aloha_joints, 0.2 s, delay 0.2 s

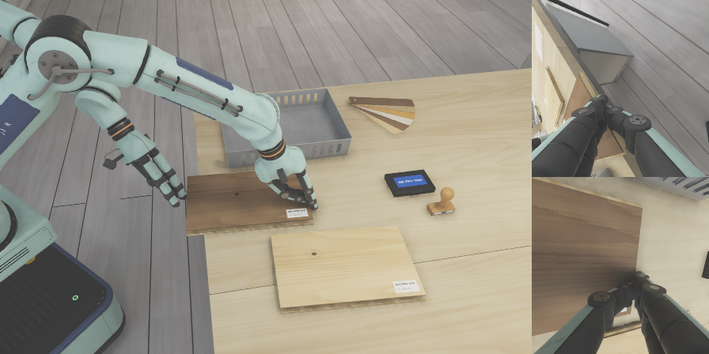R joints 18 32 -33 81 -9 42 -9, 565 -728 22, 24 -26 -94, 63 -69 35, 0, tips 0 23 172, 15 32 192, -15 31 192. L joints -31 68 37 87 -61 28 -6, 402 -446 12, 0 -64 -77, 0 77 -64, 0, tips 0 -24 172, 15 -30 192, -15 -25 190. Torso joints 312. Camera -46 -1057 777, 59 41 -70, 57 -82 1
[-0.549, 1.184, 0.639, 1.515, -1.058, 0.487, -0.100, 0.00, 0.000, -0.024, 0.172, 0.015, -0.030, 0.192, -0.015, -0.025, 0.190, 0.322, 0.552, -0.574, 1.415, -0.154, 0.736, -0.164, 0.00, 0.000, 0.023, 0.172, 0.015, 0.032, 0.192, -0.015, 0.031, 0.192, 0.312]

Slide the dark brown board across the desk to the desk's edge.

[-0.569, 1.190, 0.620, 1.494, -1.081, 0.481, -0.034, 0.00, 0.000, -0.043, 0.155, 0.015, -0.021, 0.191, -0.015, -0.009, 0.188, 0.362, 0.518, -0.522, 1.462, -0.146, 0.713, -0.263, 0.00, 0.000, 0.042, 0.158, 0.015, 0.016, 0.187, -0.015, 0.008, 0.188, 0.312]
